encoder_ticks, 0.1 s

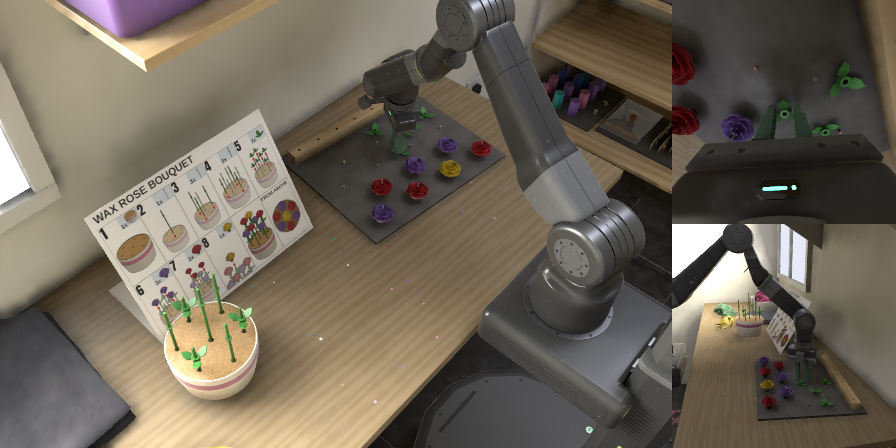R joints 10 60 72 0 48 -68, 622 -170 861, 0 0 -100, 84 -54 0, 22. Torso joints 525. Base. Camera -121 824 1988, 45 -47 -76, -72 -69 0
2166,2731,2868,2046,2590,1278,22,525,0,0,2048

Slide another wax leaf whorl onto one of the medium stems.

2166,2744,2867,2046,2578,1279,22,525,0,0,2048
